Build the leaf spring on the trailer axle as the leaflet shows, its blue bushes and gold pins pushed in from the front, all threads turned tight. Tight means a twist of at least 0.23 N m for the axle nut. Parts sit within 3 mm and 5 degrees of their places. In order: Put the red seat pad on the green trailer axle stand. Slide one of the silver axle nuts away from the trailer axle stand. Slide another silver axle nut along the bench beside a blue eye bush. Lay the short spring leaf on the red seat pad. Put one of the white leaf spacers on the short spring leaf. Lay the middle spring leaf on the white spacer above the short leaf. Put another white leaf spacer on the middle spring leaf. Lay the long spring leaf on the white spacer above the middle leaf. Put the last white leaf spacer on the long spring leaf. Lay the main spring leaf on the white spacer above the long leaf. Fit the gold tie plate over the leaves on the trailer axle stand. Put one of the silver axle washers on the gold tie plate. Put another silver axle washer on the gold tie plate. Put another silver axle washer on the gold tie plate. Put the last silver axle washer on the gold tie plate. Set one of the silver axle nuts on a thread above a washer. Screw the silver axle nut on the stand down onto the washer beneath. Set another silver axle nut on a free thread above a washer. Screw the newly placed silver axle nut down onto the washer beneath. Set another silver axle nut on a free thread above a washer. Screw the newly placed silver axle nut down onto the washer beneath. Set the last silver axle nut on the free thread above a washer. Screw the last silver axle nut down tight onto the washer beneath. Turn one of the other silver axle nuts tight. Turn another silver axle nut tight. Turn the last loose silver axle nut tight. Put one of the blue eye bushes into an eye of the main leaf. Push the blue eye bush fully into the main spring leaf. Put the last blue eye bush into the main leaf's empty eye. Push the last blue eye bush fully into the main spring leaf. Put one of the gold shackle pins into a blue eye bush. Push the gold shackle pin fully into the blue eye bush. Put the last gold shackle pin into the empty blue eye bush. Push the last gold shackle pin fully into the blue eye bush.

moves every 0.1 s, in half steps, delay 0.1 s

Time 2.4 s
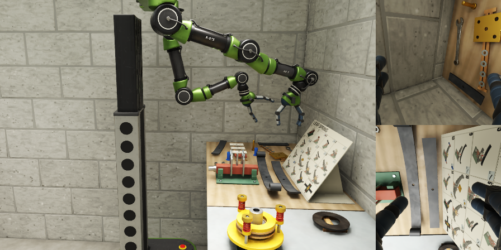C513 R625583614500600500600500500083t500450646i512550647m488550647e563497596 L608580688584555500445584500126t500575645i512426647m488426647e493560687

Rt500507500i500494500m500494500 L358420499500500443500
Rt500489500i500507500m500507500 L368416499501500447500
Ri500513500m500513500 L392424499499500457500
L421440498500500467500
L454462498500500480500
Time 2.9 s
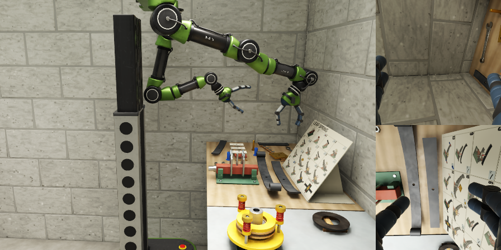C513 R624583614500600500600500500080t500451646i512548647m488548647e563497596 L581563688598520500480598500126t500575645i512426647m488426647e449558687

L478482498
hold
hold
L498498500
hold
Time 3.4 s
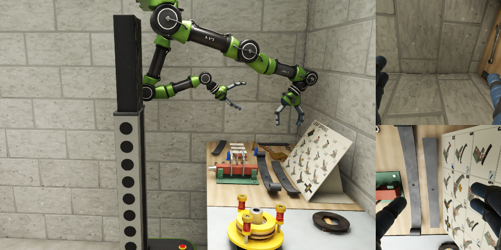C513 R625583614500600500600500500084t500449646i512550647m488550647e563497596 L577560688599514500486599500126t500575645i512426647m488426647e440555687

hold
hold
hold
L496498499
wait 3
L496500497
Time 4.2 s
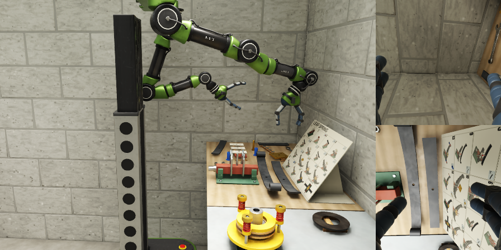C513 R625583614500600500600500500084t500449646i512550647m488550647e563497596 L577560688599514500486599500126t500575645i512426647m488426647e440555687

B500504508
B501512523
B501521541
B500529556
B500534565
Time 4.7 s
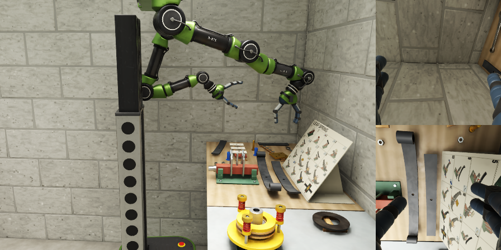C513 R626583631500600501600500508084t500449646i512550647m488550647e565497607 L572559701599514508486599499126t500575645i512426647m488426647e437555691

B500535566
B501531560
B500525548
B500515531
hold
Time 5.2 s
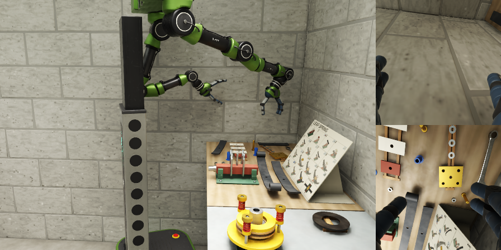C513 R621583685500600499596500529084t500449646i512550647m488550647e567497647 L554560742595514528487599495126t500575645i512426647m488426647e424554701

hold
hold
hold
hold
hold
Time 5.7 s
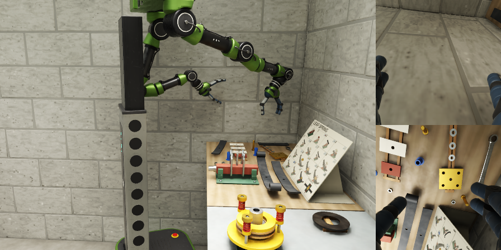C513 R621583684500600500596500529084t500449646i512550647m488550647e567497650 L554560740595514529486599496126t500575645i512426647m488426647e422555702

hold
hold
hold
hold
hold
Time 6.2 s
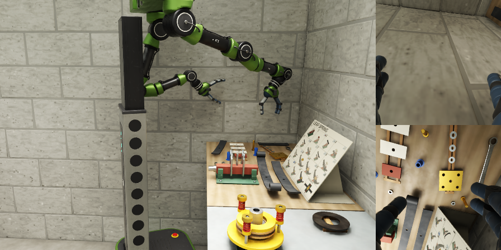C513 R620583686500600500596500530084t500449646i512550647m488550647e566497651 L553560742595514529487599496126t500575645i512426647m488426647e422554702

L498498499
hold
R496498500
R496504503504496497500
R498512508507490495500
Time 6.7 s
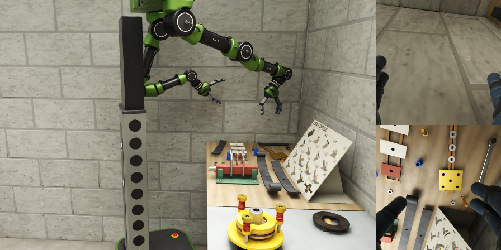C513 R621583685500600500596500529084t500449646i512550647m488550647e567497650 L554560742595514529486599496126t500575645i512426647m488426647e422555702

R499524515513480493500
R500534522518472491500e481538497
R499542529522464487500e477558497 L499500497
R497548537526454484500e469568495
R494554539530446481500e462574492
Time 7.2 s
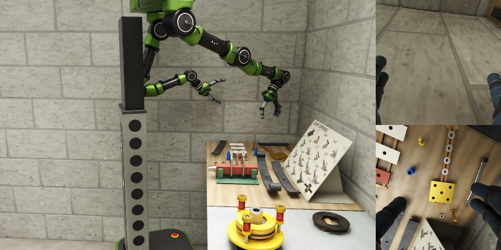C513 R622589691505599512589490545084t500449646i512550647m488550647e564504650 L554560742595514529486599496126t500575645i512426647m488426647e423555702

R487558543531436480500e454578490
R479558541531428478500e446584486
R467558539531420475500
R457556532527412473500
R444556523523406472500
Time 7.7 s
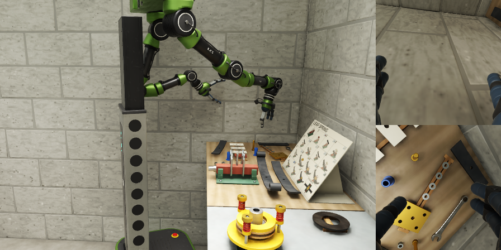C513 R618601700507593537554465577084t500449646i512550647m488550647e554521648 L554560742595514529486599496126t500575645i512426647m488426647e423555702

R434552511519400471500
R425548498514396471500
R420544484507394472500
R416540471499394470500
R417534456493396470500
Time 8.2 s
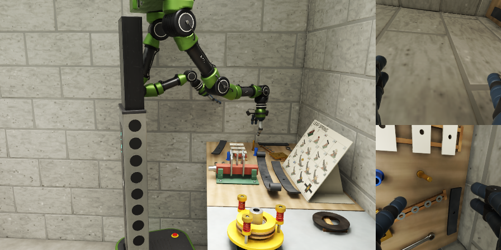C513 R604612702493588548482452586084t500449646i512550647m488550647e537540641 L554560742595514529486599496126t500575645i512426647m488426647e423555702

R419526443489398470500
R425520435484404470500
R432512430480410469500
R442506428477416470500
R451498428474424471500
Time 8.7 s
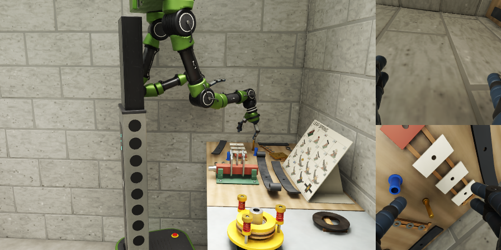C513 R588617689485594529421470554084t500449646i512550647m488550647e517554629 L554560742595514529487599496126t500575645i512426647m488426647e423555702

R461494431475432474500
R469490437475442478500
R474486444476452481500
R481484454480462483500
R486486466485472486500
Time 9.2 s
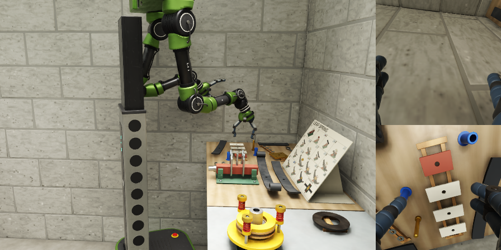C513 R581616675493600506402492516084t500449646i512550647m488550647e503560619 L554560742595514529486599496126t500575645i512426647m488426647e423555702

R491490478491480491500
R496496487
hold
hold
R498498499
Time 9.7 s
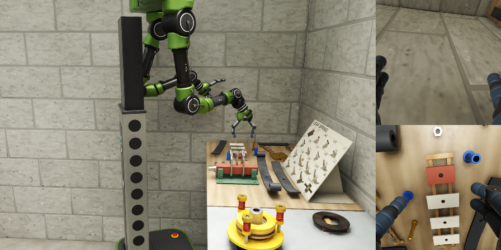C513 R580614671498600501400498505084t500449646i512550647m488550647e499561615 L554560742595514529486599496126t500575645i512426647m488426647e423555702

hold
hold
L496498498
hold
R496498498
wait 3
R496524498498500499500
R496548498
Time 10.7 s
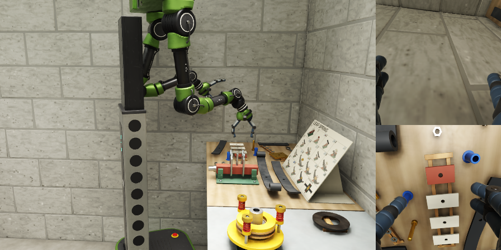C513 R580614671498600501400498505084t500449646i512550647m488550647e499561615 L554560742595514529486599496126t500575645i512426647m488426647e423555702

R497568496
R497568496
R496548498
R496524498
hold
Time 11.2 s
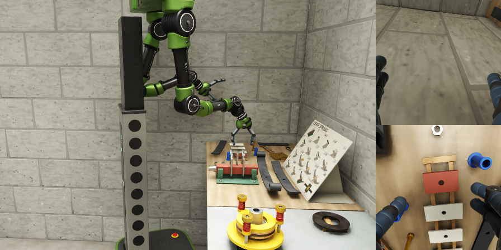C513 R580626671498600500400498505084t500449646i512550647m488550647e499561615 L554560742595514529486599496126t500575645i512426647m488426647e423555702

hold
hold
R497514501
R496532500
R492558503
R490574502
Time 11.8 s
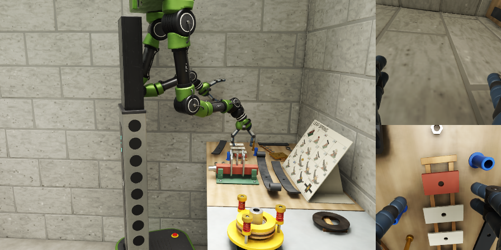C513 R579629671498600500400498505084t500449646i512550647m488550647e499561615 L554560742595514529486599496126t500575645i512426647m488426647e423555702

R491576504
R493566501
R496548500
R496532498
R498516499
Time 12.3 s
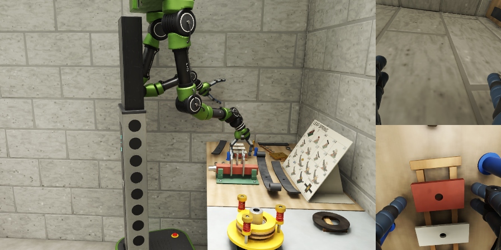C513 R578643672498600500400498505084t500449646i512550647m488550647e501560618 L554560742595514529486599496126t500575645i512426647m488426647e423555702

hold
hold
Rt500504500i500496500m500496500
Ri500495500m500495500
Rt500504500i500495500m500495500
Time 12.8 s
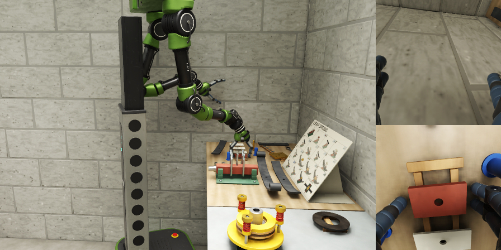C513 R578645672498600500400498505081t500450646i512548647m488548647e501560618 L554560742595514529486599496126t500575645i512426647m488426647e423555702

Rt500504500i500495500m500495500
Rt500505500i500495500m500495500
Ri500495500m500495500
Rt500505500i500495500m500495500
Rt500505500i500499500m500499500
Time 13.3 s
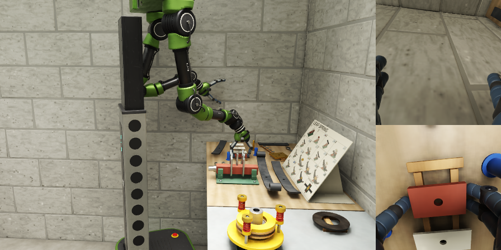C513 R578645672498600500400498505067t500457646i512541647m488541647e501560618 L554560742595514529486599496126t500575645i512426647m488426647e423555702

Ri500497500m500497500
Rt500513498i500490499m500490499
Rt500521496i500483498m500483498
Rt500522495i500482497m500482497
Rt500523495i500480497m500480497
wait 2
R498486499
R499470497
R498440490500506500500
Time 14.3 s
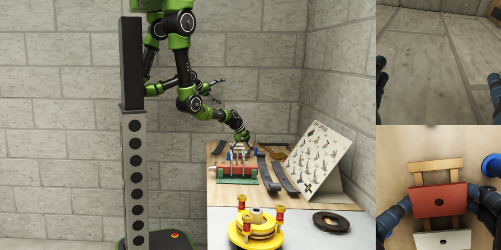C513 R578644672498600500400498505064t500460645i512541647m488541647e501560618 L554560742595514529486599496126t500575645i512426647m488426647e423555702

R494416477500514500500
R488396449500530500500
R480388420500546500500
R475388395500560500500
R474392379500570500500
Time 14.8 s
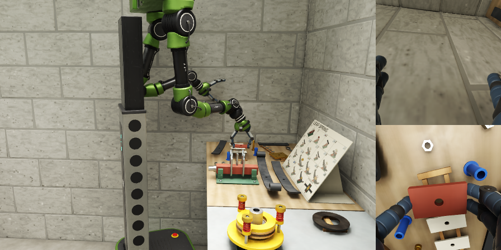C513 R576626663499600500403498523064t500460645i512541647m488541647e495561612 L554560742595514529487599496126t500575645i512426647m488426647e423555702

R472400369500576500500
R470408364499580502500
R468420356497586501500
R466434350497590501500
R465456343497592501500
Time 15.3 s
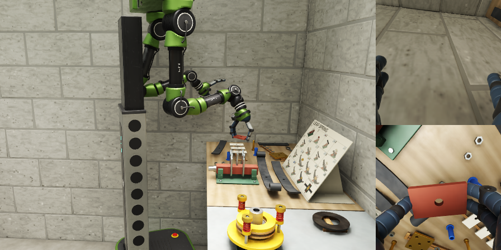C513 R571606635499600502430498572064t500460645i512541647m488541647e486561605 L554560742595514529486599496126t500575645i512426647m488426647e423555702

R465474339497594501500
R464492341497592501500
R466506350497588501500
R473512381497572501500
R481512414497552501500
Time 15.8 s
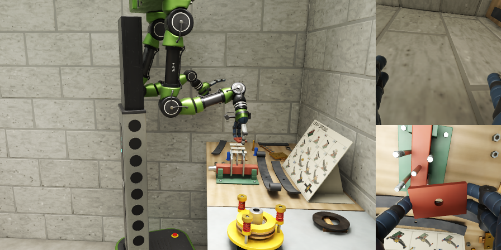C513 R564603603500600502488498599064t500460645i512541647m488541647e478561604 L554560741595514529486599496126t500575645i512426647m488426647e423555702

R489508452497528501500
hold
hold
R498498499
hold
hold
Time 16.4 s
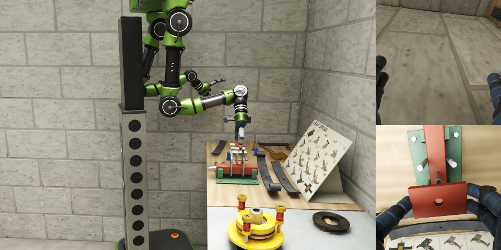C513 R562604595500600501505499600064t500460645i512541647m488541647e478561606 L554560742595514529486599496126t500575645i512426647m488426647e423555702

R496504500
R491514500500502500500
R486528502
R484540501
R487546503
R493546501
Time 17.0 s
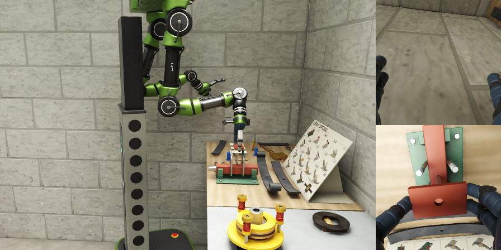C513 R561608595500600501506499600064t500460645i512541647m488541647e476561606 L554560741595514529486599496126t500575645i512426647m488426647e423555702

R497534501
R498522499
R498510499
hold
hold
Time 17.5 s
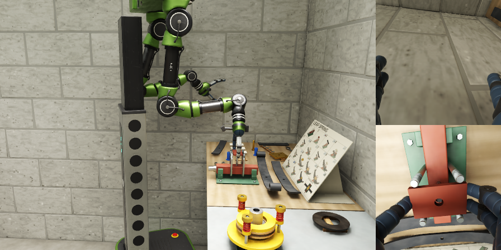C513 R560615595500600501506499600064t500460645i512541647m488541647e475561605 L554560741595514529486599496126t500575645i512426647m488426647e423555702

hold
R498504499
R498512499
R498524499
R498534499
R498540499
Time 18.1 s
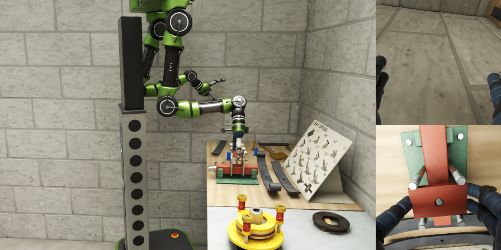C513 R560617595500600501506499600064t500460645i512541647m488541647e475561605 L554560742595514529486599496126t500575645i512426647m488426647e423555702

R498544499
R498544499
R498542499
R498534499
R498524499
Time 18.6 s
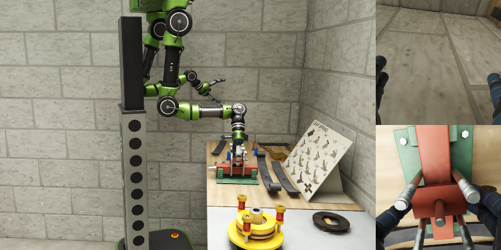C513 R560627595500600501506499600064t500460645i512541647m488541647e476561605 L554560742595514529486599496126t500575645i512426647m488426647e423555702

R498514499
hold
hold
hold
Rt500516498i500484498m500484498
Rt500506500i500495500m500495500
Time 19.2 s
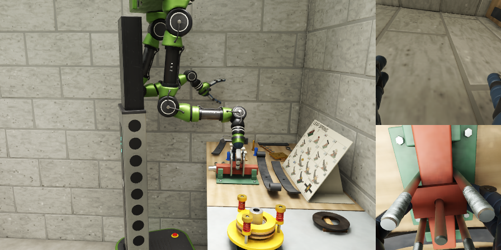C513 R560630595500600501506499600064t500460645i512541647m488541647e476561606 L554560742595514529486599496126t500575645i512426647m488426647e423555702

Rt500499500i500501500m500501500
Rt500498500i500502500m500502500
Rt500497500i500503500m500503500
Rt500496500i500504500m500504500
Rt500490500i500509500m500509500
Rt500492500i500507500m500507500
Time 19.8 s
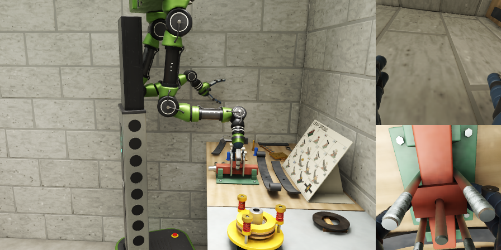C513 R560630595500600501506499600072t500456645i512545647m488545647e476561606 L554560741595514529486599496126t500575645i512426647m488426647e423555702

R499500502i500504500m500504500
hold
R500498500
R498490499
R498478499
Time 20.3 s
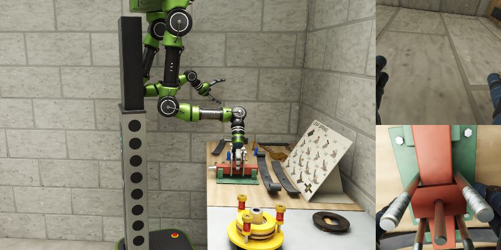C513 R560630595500600501506499600085t500448645i512551647m488551647e476561605 L554560742595514529486599496126t500575645i512426647m488426647e423555702

R498454499
R500428500
R499406502
R501396507500496500500
R508398529502480501500
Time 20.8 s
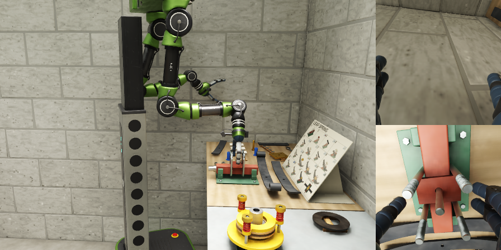C513 R560620595500600501506499600085t500448645i512551647m488551647e475561605 L554560742595514529487599496126t500575645i512426647m488426647e423555702

R517408556502460501500t500505500i500496500m500496500
R531432594502432501500t500513500i500488500m500488500
R543462623502412501500
R549502642502400501500t500512500i500488500m500488500
R548538643504398502500t500512500i500488500m500488500
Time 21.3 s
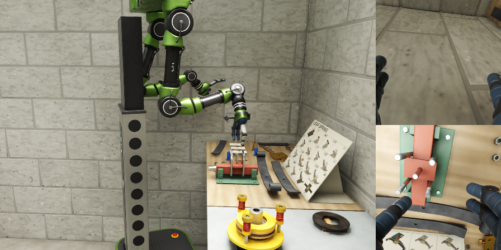C513 R565603608499600502474498596067t500458645i512542647m488542647e478561604 L553560741595514529487599496126t500575645i512426647m488426647e423555702

R546572635504404502500t500512500i500488500m500488500
R542594625504410500500t500512500i500488500m500488500
R538608611504420500500t500504500i500496500m500496500
R531610599504428500500t500506499i500495499m500495499
R524592577503446499500t500503500i500496500m500496500
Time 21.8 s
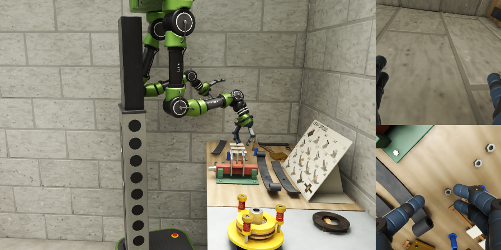C513 R574616636496600501419496558036t500474645i512527647m488527647e486561605 L554560742595514529486599496126t500575645i512426647m488426647e423555702

R516566553503462499500t500504500i500495500m500495500
R508538529t500503499i500497499m500497499
Rt500512496i500491497m500491497
R499504502503498499500t500503499i500497499m500497499
Rt500508498i500493499m500493499
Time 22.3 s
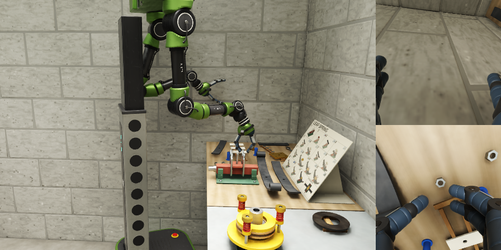C513 R578629647496600501406496534023t500480644i512521646m488521646e491561608 L554560742595514529486599496126t500575645i512426647m488426647e423555702

Rt500494503i500503502m500503502
hold
R498504499501492498500
R498512499501480498500
R496524500500462500500t500499500
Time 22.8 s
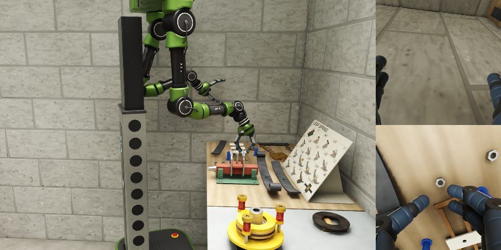C513 R578630647496600502406496533024t500479646i512520647m488520647e491561608 L554560742595514529486599496126t500575645i512426647m488426647e423555702

R495536502500442500500
R495544502500428500500
R495548502501422498500
R496550503501430498500
R497548501502446496500
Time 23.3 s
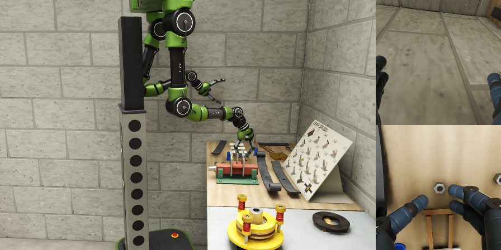C513 R577637648495600500400495494026t500478646i512521647m488521647e489561606 L554560742595514529486599496126t500575645i512426647m488426647e423555702

R497544501501466498500
R498536499501482498500
R498526499t500505500i500495500m500495500
hold
Rt500505500i500495500m500495500
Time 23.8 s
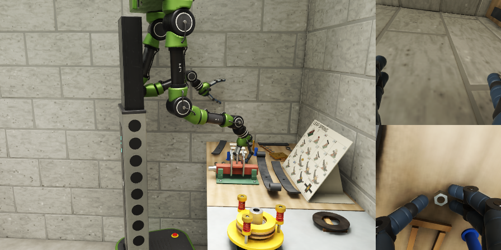C513 R578646648497600499405497468024t500479645i512520647m488520647e489561607 L554560742595514529486599496126t500575645i512426647m488426647e423555702

Rt500505500i500495500m500495500
Rt500505500i500495500m500495500
Rt500505500i500495500m500495500
Rt500505500i500494500m500494500
Rt500501500i500499500m500494500
